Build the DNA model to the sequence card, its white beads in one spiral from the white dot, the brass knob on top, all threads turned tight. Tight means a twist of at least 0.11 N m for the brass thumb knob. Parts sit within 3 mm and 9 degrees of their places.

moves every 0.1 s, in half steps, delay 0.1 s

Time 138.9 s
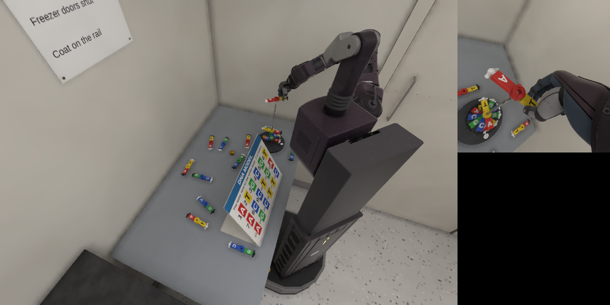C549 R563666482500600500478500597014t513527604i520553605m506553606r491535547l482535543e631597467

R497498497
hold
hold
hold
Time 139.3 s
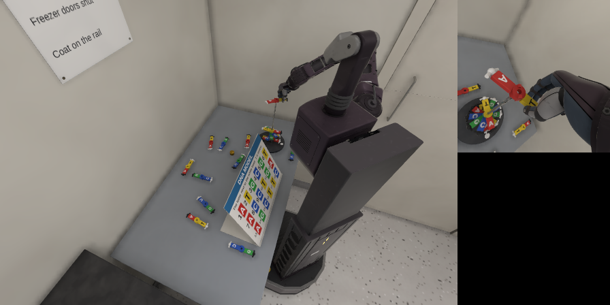C549 R563667482500600500478500597014t513527604i520553605m506553606r491535547l482535543e631597468

R498504499500498500500
R498508499
R499510498
R499512498
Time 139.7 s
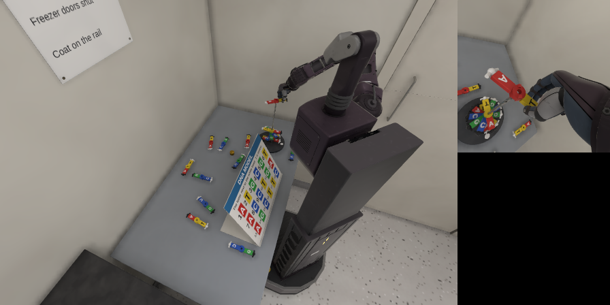C549 R563668483500600500477500597014t513527604i520553605m506553606r491535547l482535543e631598468

R499514498
R499516498
R499516498
R499518498
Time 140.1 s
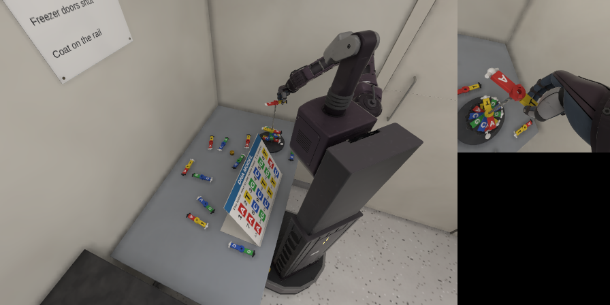C549 R563671483500600500477500597014t513527604i520553605m506553606r491535547l482535543e631600469

R499520498
R499520498
hold
R499504498
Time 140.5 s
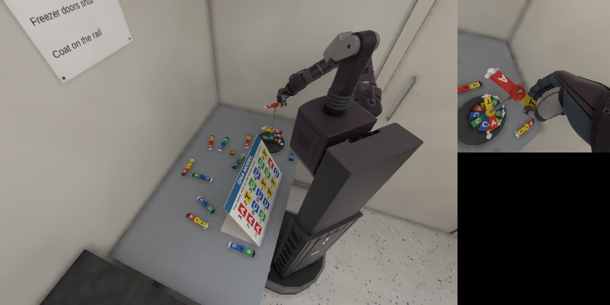C549 R563675482500600500477500597014t513527604i520553605m506553606r491535547l482535543e630603469

hold
hold
R499514498502498501500
R499532498e492516506
R499554498
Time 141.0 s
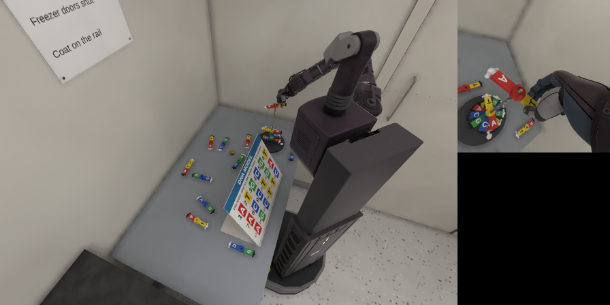C549 R563677482500600501476499597014t513527604i520553605m506553606r491535547l482535543e629605470

R499570498
R499580498
R499578498e484552510
R499578498e479548508
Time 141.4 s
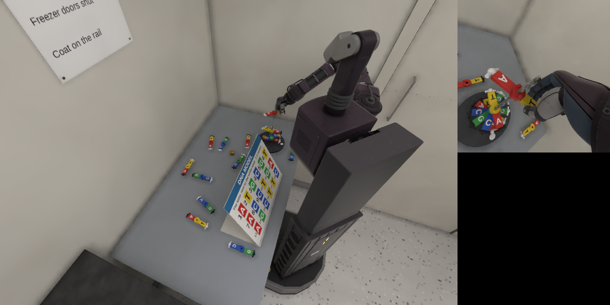C549 R563689482500600501476499597014t513527604i520553605m506553606r491535547l482535543e627612472

R499578498e479552506
R498578499
R499576498t502518494i498491497m499489495r500501500
R499562498e497558497
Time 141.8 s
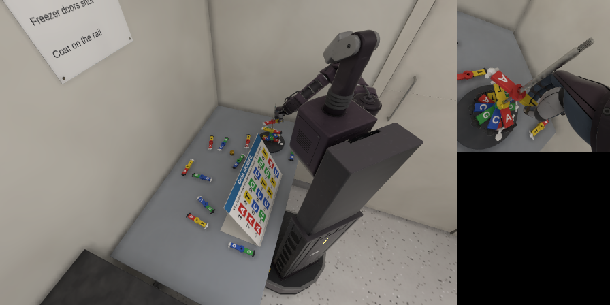C549 R563705483500600500476500597014t513527604i520553605m506553606r491535547l482535543e623622473

R499544498e506546495
R500528500e506532495
R501520498e503520497
Re501512498
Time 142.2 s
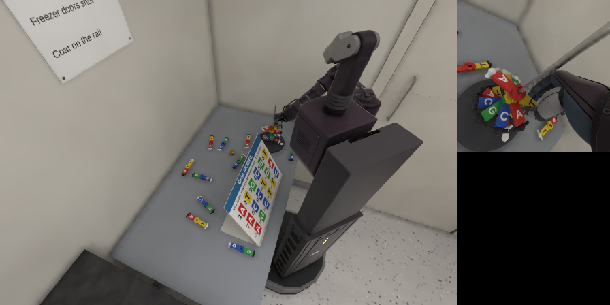C549 R563715483500600500476499597014t513526605i519553605m506553605r491536547l482535543e622632473

hold
hold
hold
hold
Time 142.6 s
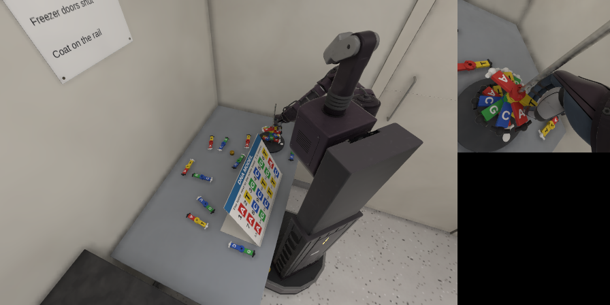C549 R563717482500600501476499597014t514526605i519553605m506552605r491536547l482535543e622633473

Rt501510497i500496499m499495498
Rt499500500i500499500m500499500
Rt500498500i500502500m500502500
Rt500496500i500504500m501504500
Rt500493500i500508500m500508500r500500501l500500501
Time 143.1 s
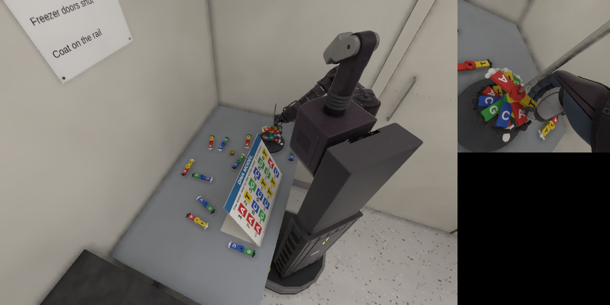C549 R563717482500600501476499597017t513524605i519554605m506553605r491536547l482535543e622633473

Rr500500503l501498502
Rt499496500i500503500r500499503l500498504
Rr500498505l500499503
Rr500499503l500500502
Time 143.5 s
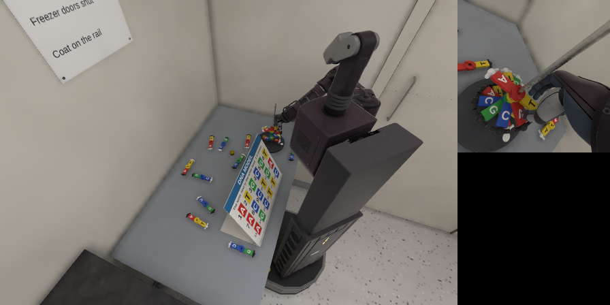C549 R563717482500600501476499597030t513518605i519561605m506561605r491536549l482533545e622633473

Ri501500500r500500503l500501503
R498486499r500500502
R500462500
R518438503r500500501l500500501
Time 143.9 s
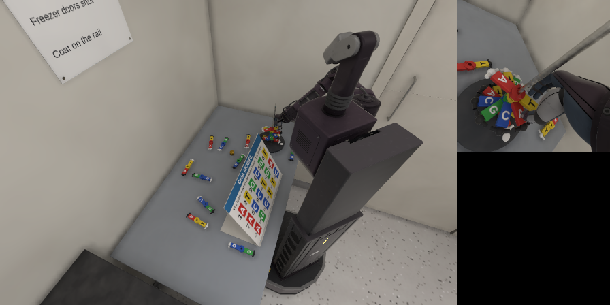C549 R563715483500600501476499597031t513518605i520561605m506561605r491535554l482534549e623631473

R548424508r500500501e565438490
R557412511
R543396509
R516388503r500499501
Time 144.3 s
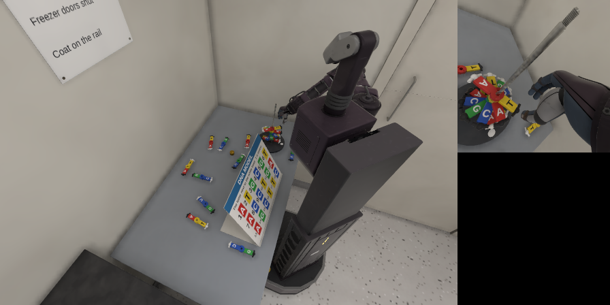C549 R571702484499600501476499597031t513518605i520561605m506561605r492534555l481534549e633622471

R492384498499500498500e519424485
R477382493e502422488
R469382493e489424488
R457388489e478428491
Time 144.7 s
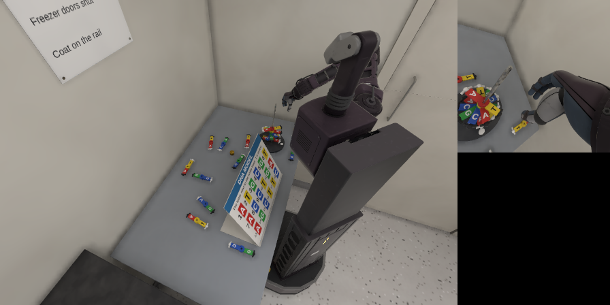C549 R571679485500600500476499597031t513518605i520561605m506561605r492534556l481534549e639608468

R446396486500496500500e457422489
R426414482500494500500e434420491
R404442480500492500500e411438498
R400470479500492500500e405464505
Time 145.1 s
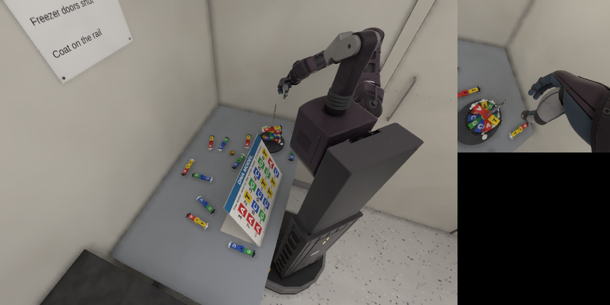C549 R561659482500600501474499597031t513518605i520561605m506561605r492534556l481534549e631593466

R412490480500492500500e415472500
R441498487500494500500e439474494
R473500492e471484493
hold
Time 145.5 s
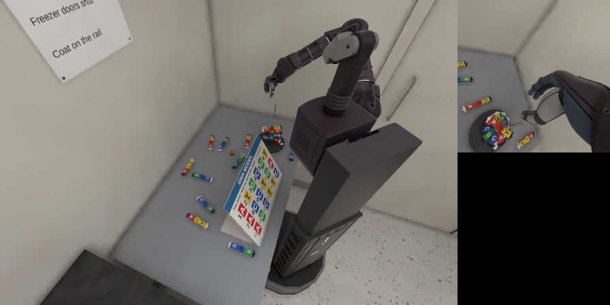C549 R544655479500600500469500595031t513518605i520561605m506561605r492534556l481534549e614586465

hold
hold
B500500501
B504497508
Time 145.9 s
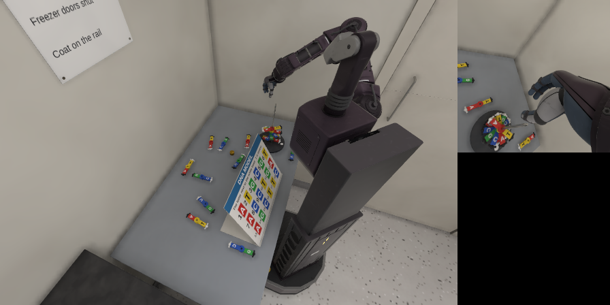C549 R544655479500600500469500595031t513518605i520561605m506561605r492534556l481534549e613585465

B511491520
B519486535
B526481548
B531477558
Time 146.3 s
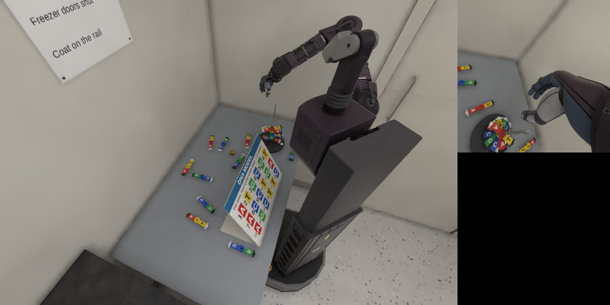C549 R537655482500600501462499592031t513518605i520561605m506561605r492534556l481534549e606585477

B535474566
B539472573
B540472573
B539472572
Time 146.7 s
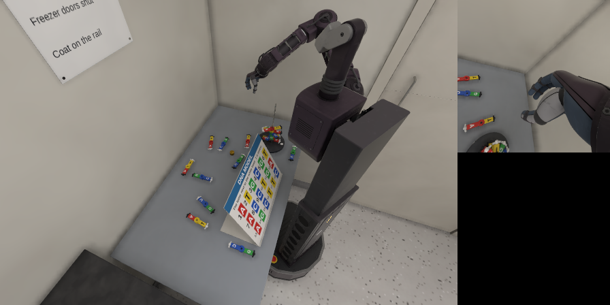C549 R521655490500600500446500584031t513518605i520561605m506561605r492534556l481534549e592585494

B535474566
R499498494 B531477559
B526481549
B518487534
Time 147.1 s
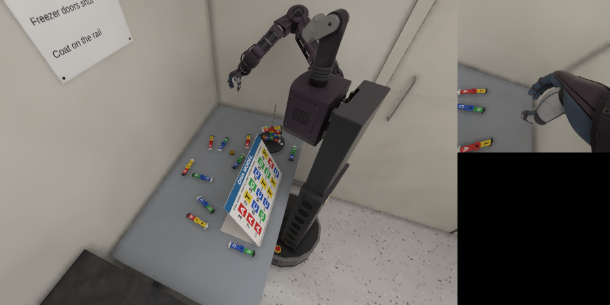C549 R501655495500600500430500572031t513518605i520561605m506561605r492534556l481534549e569585512

B510492520
hold
hold
hold
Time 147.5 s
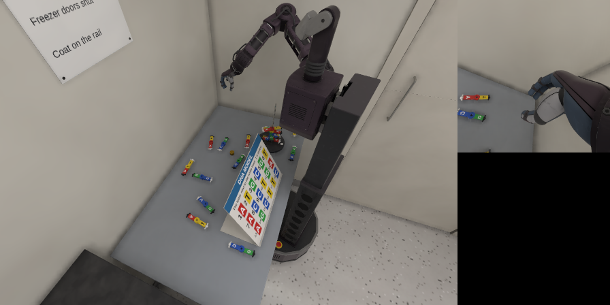C549 R494655495500600500426500567031t513518605i520561605m506561605r492534556l481534549e561585517

hold
hold
hold
hold
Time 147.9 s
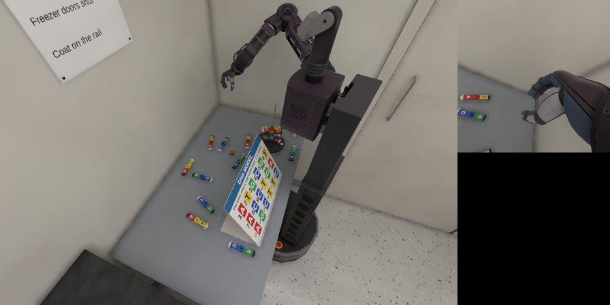C549 R494655495500600500426500567031t513518605i520561605m506561605r492534556l481534549e561585517

hold
R497522494500498500500
R493550493500494500500
R490578490500490500500
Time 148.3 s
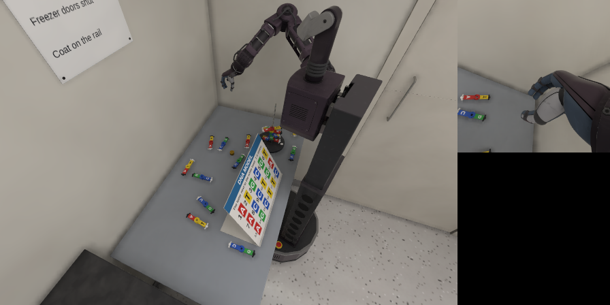C549 R494656494500600500425500567031t513518605i520561605m506561605r492534556l481534549e561586518

R488596487500488500500e462558506
R485608484500486500500e457568505
R485608484500486500500e459576503
R486608486501486501500e463582502
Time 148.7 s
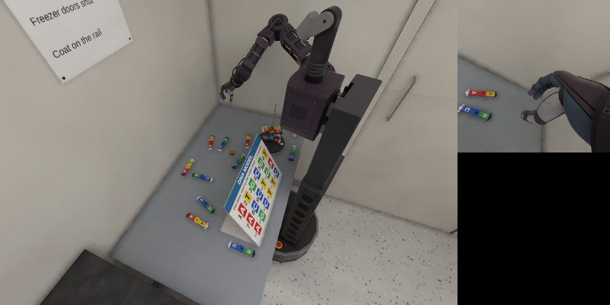C549 R491675493500600500420500561031t513518605i520561605m506561605r492534556l481534549e553597519

R486608486501486501500e473592504
R486610486500486500500e482604504
R486606486499486501500
R488608487500486503500e493604496
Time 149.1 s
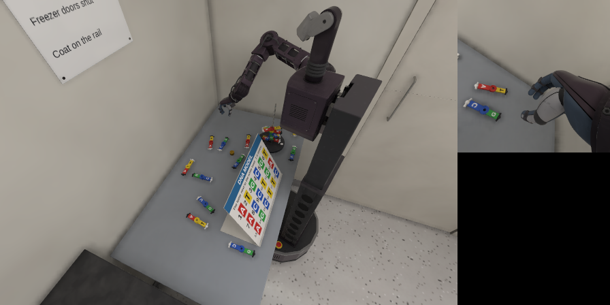C549 R488696490501600500415500552031t513518605i520561605m506561605r492534556l481534549e547615519

R488608487501488501500e496600490
R489610488501488501500e492594480
R490604490501490501500e498590477
R496592493e510586482
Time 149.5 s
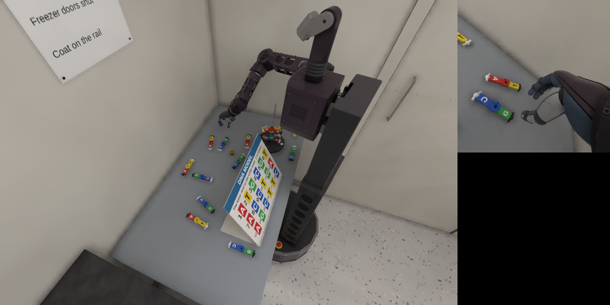C549 R486718488500600500411500545031t513518605i520561605m506561605r492534556l481534549e545634517

R499568496e513568485
R500538500
hold
R499500499
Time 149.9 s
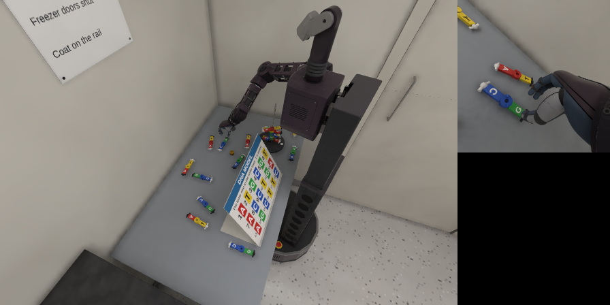C549 R485733488500600501409500542031t513518605i520561605m506561605r492534556l481534549e546648513

R500498497500500500500
hold
R500512497
R500534497
R500548497
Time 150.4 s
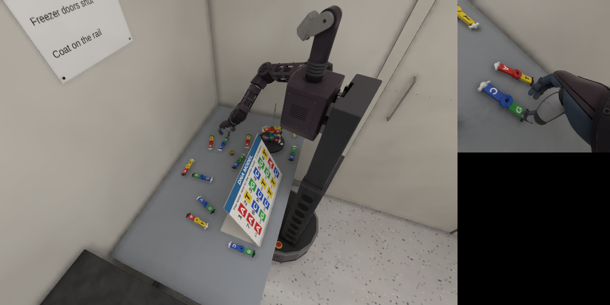C549 R485734488500600500409500542031t513518605i520561605m506561605r492534556l481534549e547648513

R499548499
R500540497
R500530497e495516486
R500518497e497510491
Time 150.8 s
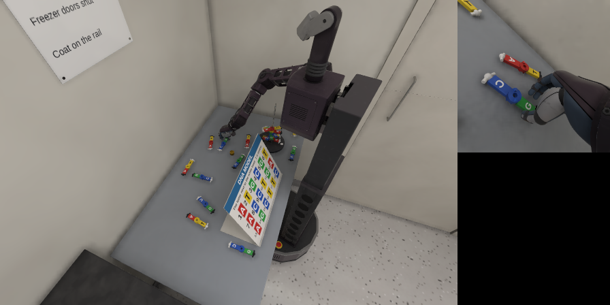C549 R485743488500600500409500542031t513518605i520561605m506561605r492534556l481534549e547655510

Re500504497
R501500499500500500500
hold
hold
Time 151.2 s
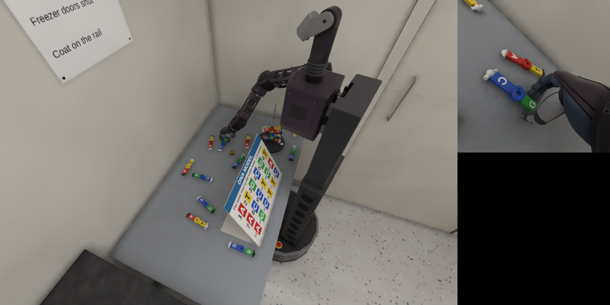C549 R485745487500600500409500542031t513518605i520561605m506561605r492534556l481534549e546657509

Rt500506500i500496500m500495500l501499501
hold
Rt500506500i500496500m500494500
Rt500505500i500495500m500494500
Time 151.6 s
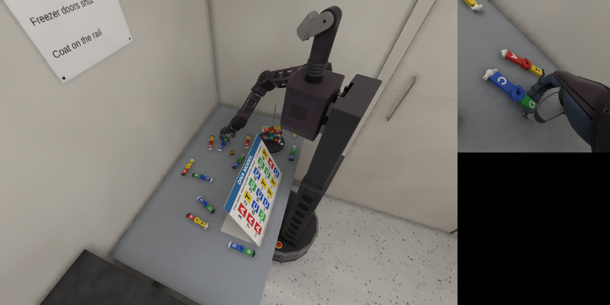C549 R485745487500600500409500542021t513523605i520557605m506556605r492533556l482533550e547657509

Rt500505500m500494500
Rt500505500i500495500m500494500
Rt500500499i500495500m499500499
Rt500507498i499498499m499496498
